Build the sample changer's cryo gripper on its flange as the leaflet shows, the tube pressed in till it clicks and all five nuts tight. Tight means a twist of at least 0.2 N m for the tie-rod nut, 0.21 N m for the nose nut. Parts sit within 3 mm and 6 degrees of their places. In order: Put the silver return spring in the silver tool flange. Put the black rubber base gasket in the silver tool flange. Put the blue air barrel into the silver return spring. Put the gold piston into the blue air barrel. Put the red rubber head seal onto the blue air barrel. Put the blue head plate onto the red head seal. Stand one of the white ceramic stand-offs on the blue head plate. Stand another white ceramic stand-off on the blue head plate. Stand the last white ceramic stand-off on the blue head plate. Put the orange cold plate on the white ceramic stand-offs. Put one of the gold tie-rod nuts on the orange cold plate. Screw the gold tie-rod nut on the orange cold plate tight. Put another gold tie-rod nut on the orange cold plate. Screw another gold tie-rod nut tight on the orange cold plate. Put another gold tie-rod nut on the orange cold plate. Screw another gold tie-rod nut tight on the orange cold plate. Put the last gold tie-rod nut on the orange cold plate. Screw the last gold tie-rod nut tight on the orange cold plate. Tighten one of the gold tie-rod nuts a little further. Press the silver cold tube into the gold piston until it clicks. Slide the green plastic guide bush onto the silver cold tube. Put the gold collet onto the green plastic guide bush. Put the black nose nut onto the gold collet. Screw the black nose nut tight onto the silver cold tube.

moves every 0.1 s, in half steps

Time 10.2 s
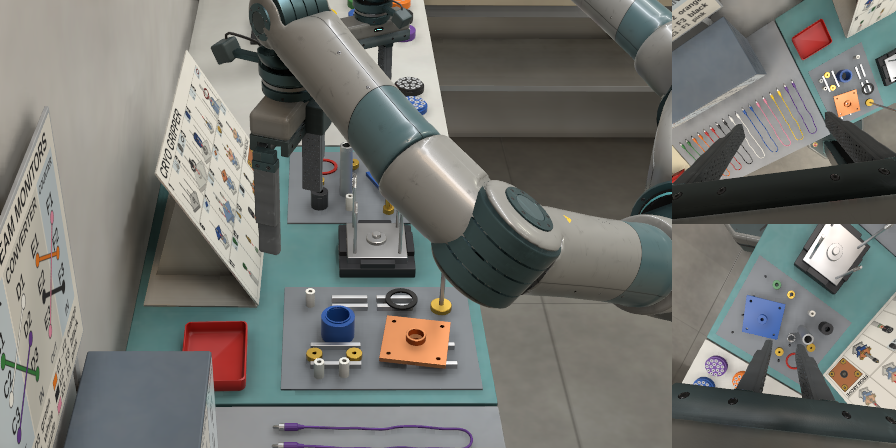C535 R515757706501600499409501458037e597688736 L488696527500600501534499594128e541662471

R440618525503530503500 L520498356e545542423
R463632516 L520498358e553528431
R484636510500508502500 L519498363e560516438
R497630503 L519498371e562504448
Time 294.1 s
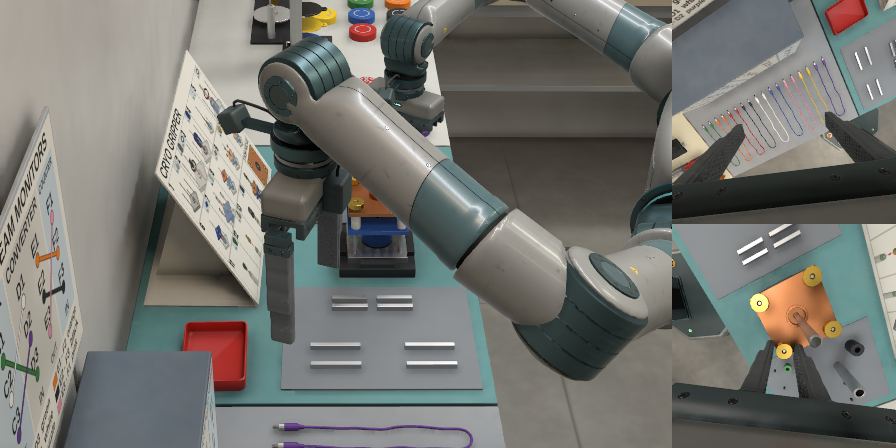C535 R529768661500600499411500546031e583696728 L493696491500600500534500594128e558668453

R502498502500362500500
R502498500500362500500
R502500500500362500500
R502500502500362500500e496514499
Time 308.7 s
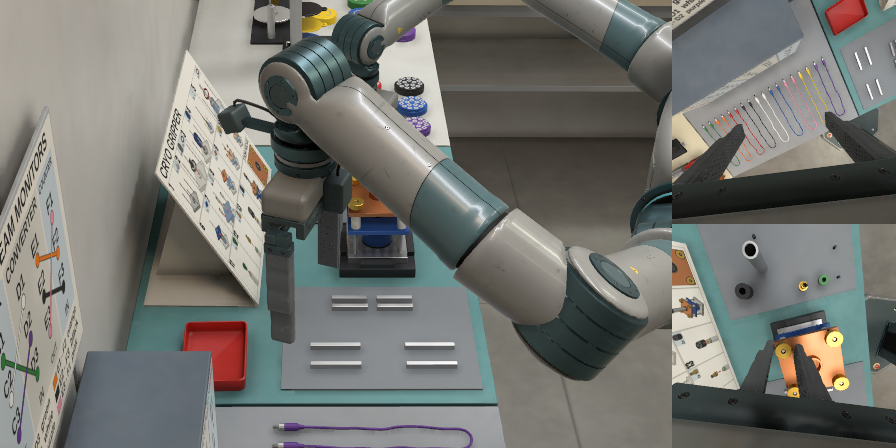C535 R510768661500600501595500467032e573687716 L493696491500600500534500594128e558668453

R502498502500400500500
R502498502500388500500
R502498502500384500500e497518503
R500498502500382500500
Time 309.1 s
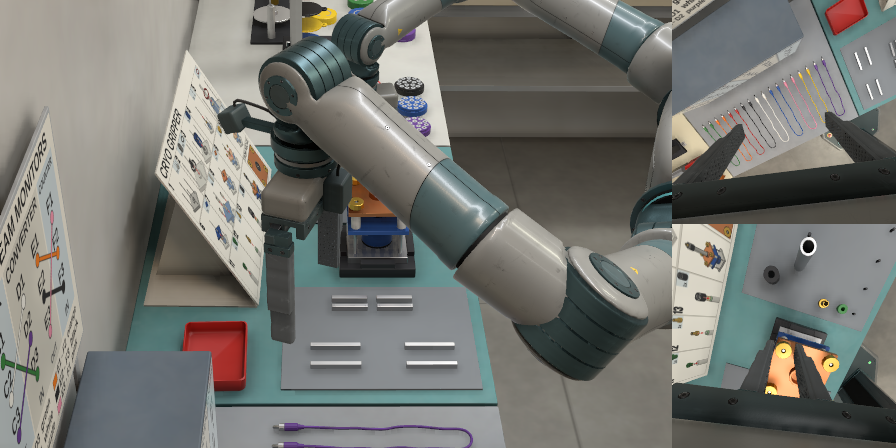C535 R510768661500600501597500526032e573690717 L493696491500600500534500594128e559668453

R500498502500382500500
R502498502500382500500
R502498502500388500500
R502498502500418500500
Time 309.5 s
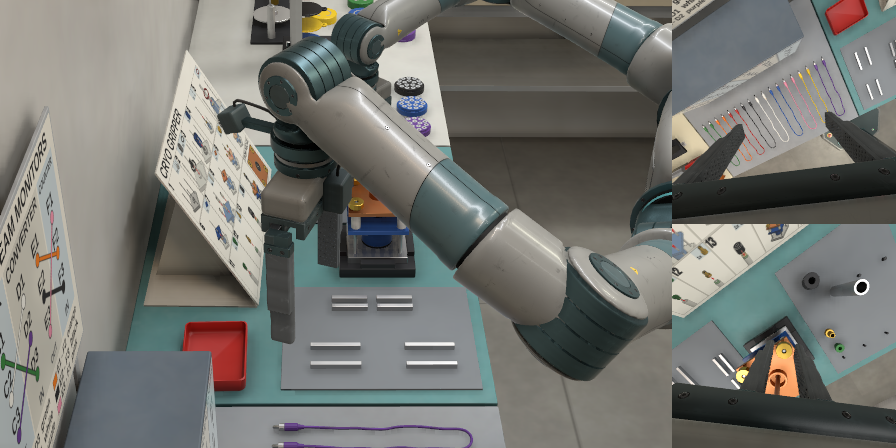C535 R510768661500600501560500580032e573693718 L493696491500600500534500594128e559668453

R502498502500454500500
hold
hold
hold
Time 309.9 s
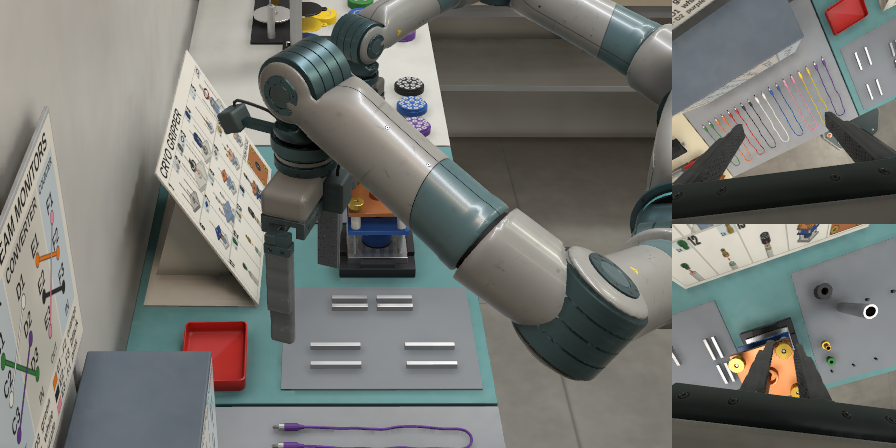C535 R510767661500600501543499590032e573694718 L493696491500600500534500594128e559668453

hold
R502498502500500500480
hold
hold
hold
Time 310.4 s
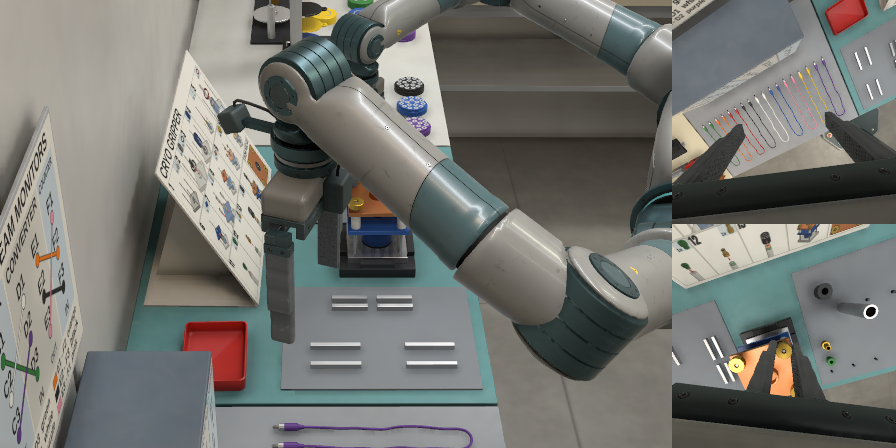C535 R510767661500600501543500590023e573694718 L493696491500600500534500594128e559668453

R502498502500518500500
R502498502500546500500e499490496
R502498502500584500500
R502498502500616500500
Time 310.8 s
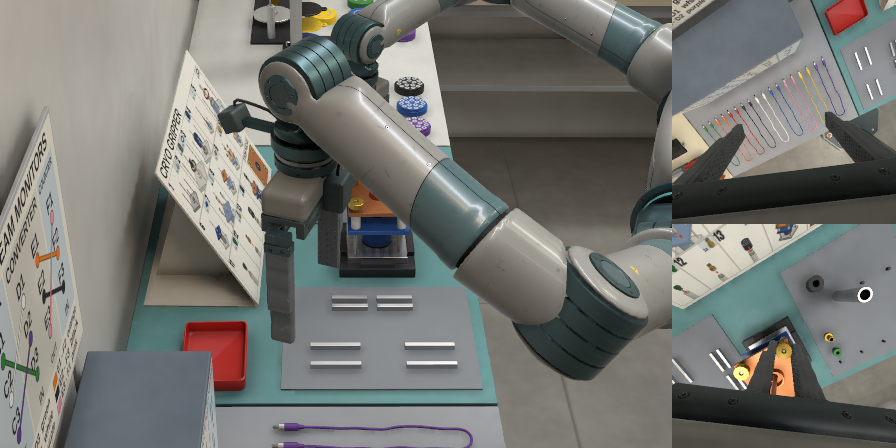C535 R510767661500600500566500575023e573692718 L493696491500600500534500594128e559667453

R502498502500636500500
R502500500500646500500
R502500500500650500500e497476488
R502498500500652500500
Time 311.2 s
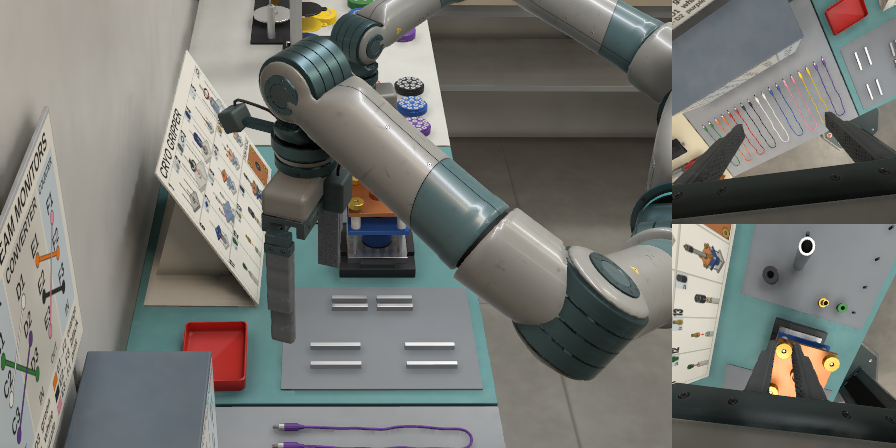C535 R510768661500600500600500505025e573690717 L493696491500600500534500594128e558667453

R502498502500626500500
R502498502500580500500
hold
R502498502500516500500
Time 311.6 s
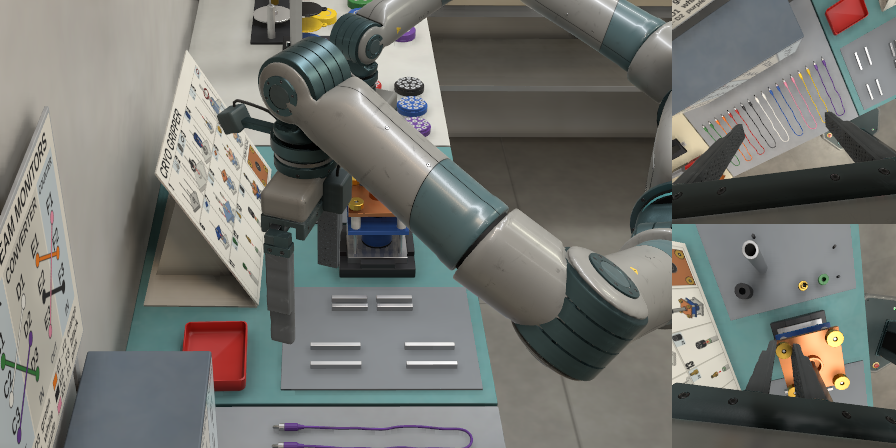C535 R510768661501600500593499462024e573687716 L493696491500600500534500594128e558668453

hold
hold
hold
R502498500500502500510
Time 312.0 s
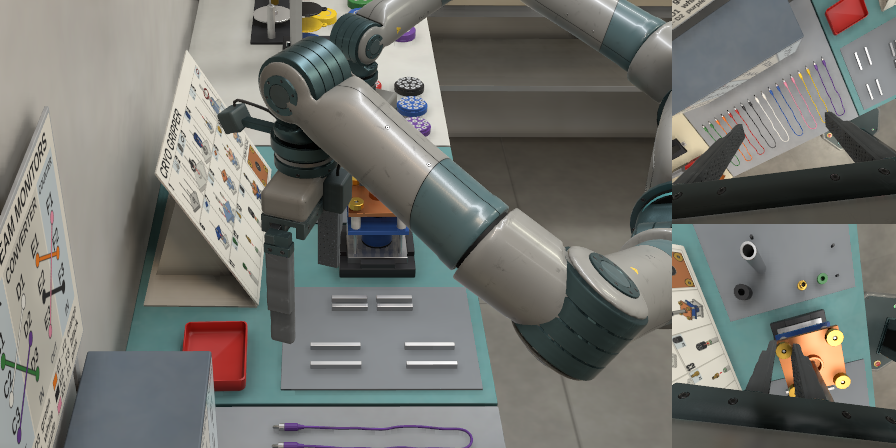C535 R510768661501600500592499461025e573686716 L493696491500600500534500594128e558668453

hold
hold
hold
R502496502
R502482502
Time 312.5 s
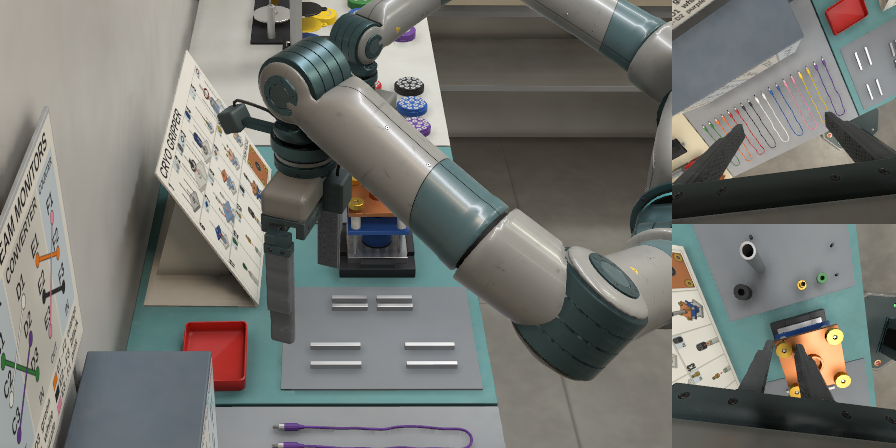C535 R510767661501600500592499460034e573686716 L493696491500600500534500594128e558668453

R502460502
R502428502
R504400501
R504376501
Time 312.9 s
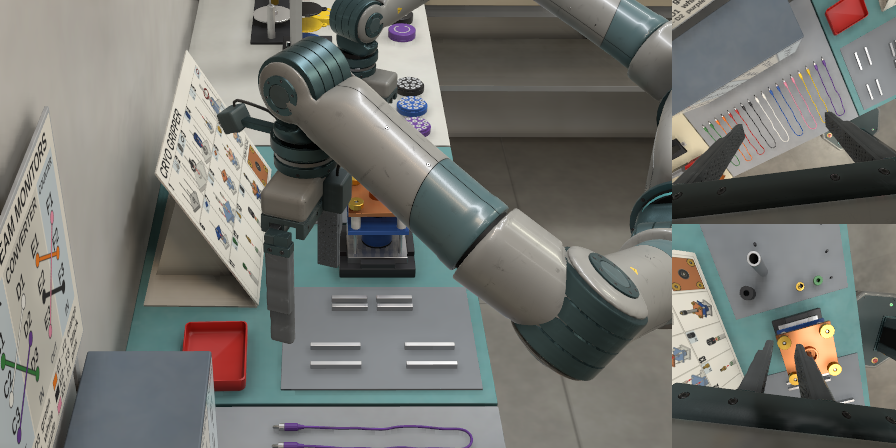C535 R510756661501600500592499460034e575682715 L493696491500600500534500594128e559668453

R506368501500496500500
R511380502500484500500
R515402501500470500500
R519432502500460500500
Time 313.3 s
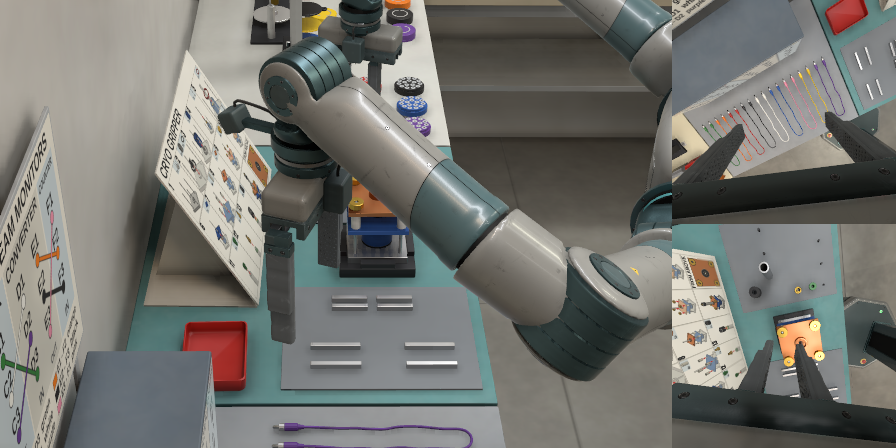C535 R511737661500600500595500470034e578673714 L493696491500600500534500594128e559668453

R521456502500454500500
R523474501500452500500
R523484501500450500500
R523492501500450500500
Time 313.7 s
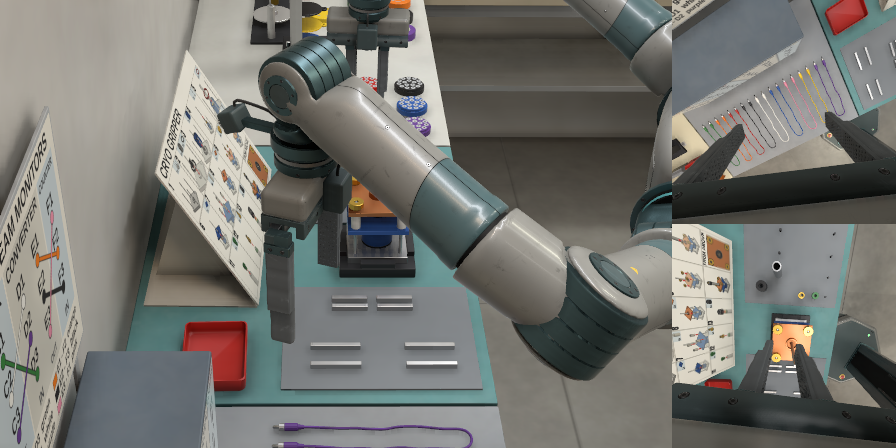C535 R514733661500600500600500497034e579672715 L493696491500600500534500594128e558667453

R523496501500452500500
R523498501500452500500
R523498501500452500500
R523498501500450500500
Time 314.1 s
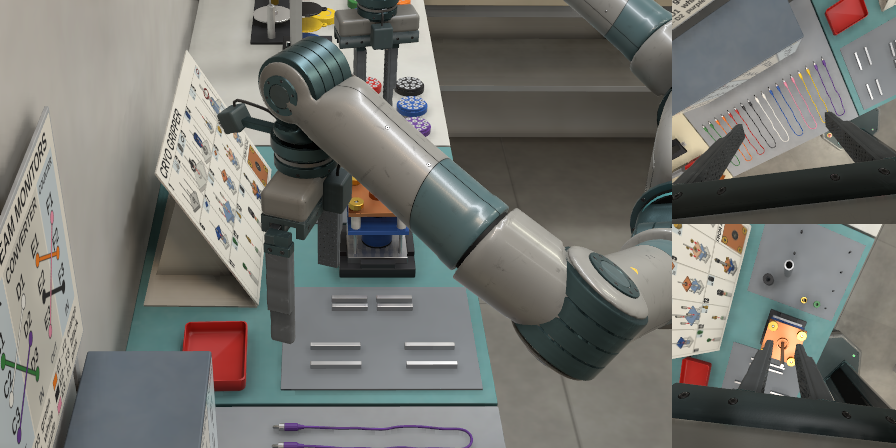C535 R517733661500600500597500524034e581673717 L493696491500600500534500594128e558668453

R523498501500450500500
R523500501500450500500e506506509
R523500501500452500500
R523498501500452500500
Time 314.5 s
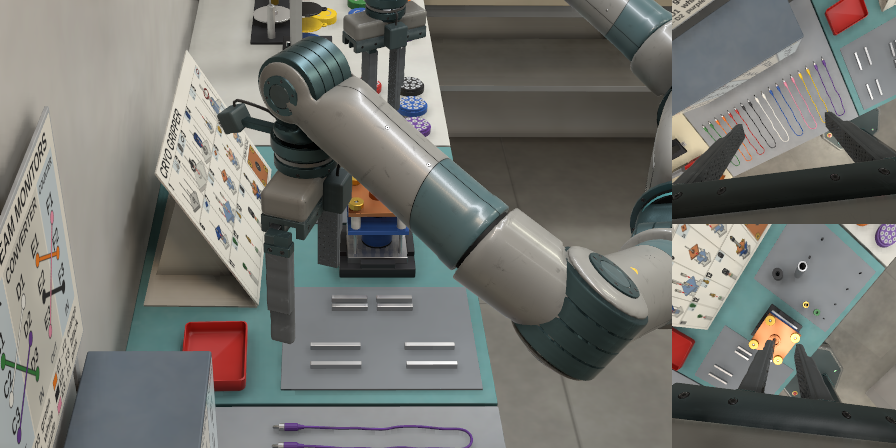C535 R520733661500600501588500548034e582674719 L493696491500600500534500594128e558668453

R523498501500450500500
R523498501500450500500
R523498501500450500500
R523500501500452500500
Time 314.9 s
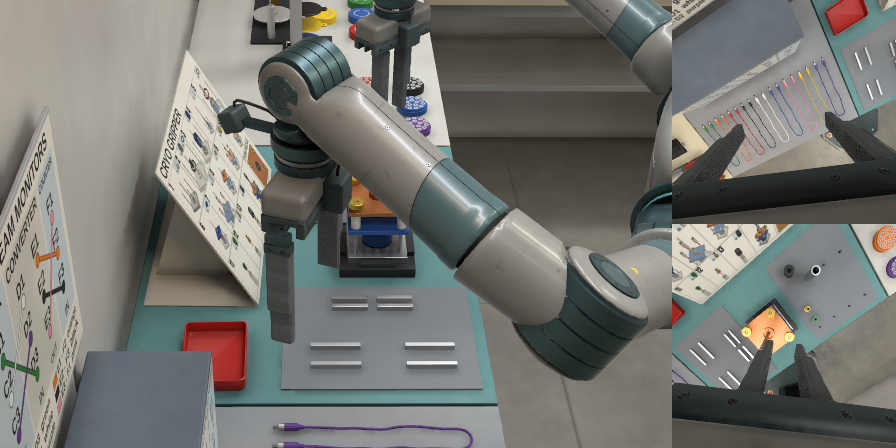C535 R524732661500600501569500573034e583676721 L493696491500600500534500594128e558668453

R523502501500452500500
R523508501500452500500
R523514501500452500500
R521524502500456500500
